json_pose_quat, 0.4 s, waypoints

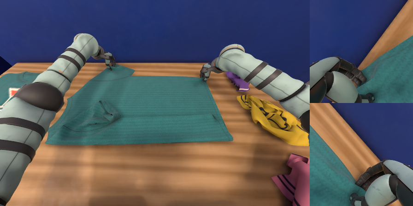R 690 -261 832, 0 0 -100, 100 1 0, 16, tips 14 28 102, 17 54 104, 3 59 103. L 794 258 833, 0 0 -100, -99 17 0, 25, tips 13 -23 103, 17 -59 104, 4 -63 104. Base. Head 0 36. Camera 230 0 1222, 60 0 -80, 0 -100 0
{"right": {"position": [0.690, -0.261, 0.832], "rotation": [0.000, 0.704, 0.710, 0.000], "gripper": 0.016, "thumb": [0.014, 0.028, 0.102], "index": [0.017, 0.054, 0.104], "middle": [0.003, 0.059, 0.103]}, "left": {"position": [0.794, 0.258, 0.833], "rotation": [0.002, -0.644, 0.765, 0.001], "gripper": 0.025, "thumb": [0.013, -0.023, 0.103], "index": [0.017, -0.059, 0.104], "middle": [0.004, -0.063, 0.104]}, "base": [0.000, 0.000, 0.000], "head": [0.000, 0.627]}

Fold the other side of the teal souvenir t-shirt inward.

{"right": {"position": [0.685, -0.260, 0.831], "gripper": 0.000, "thumb": [0.017, 0.058, 0.088], "index": [0.017, 0.032, 0.095], "middle": [0.004, 0.044, 0.100]}, "left": {"position": [0.790, 0.259, 0.831], "rotation": [0.001, -0.644, 0.765, 0.001], "gripper": 0.000, "thumb": [0.016, -0.053, 0.093], "index": [0.017, -0.037, 0.098], "middle": [0.004, -0.047, 0.102]}}
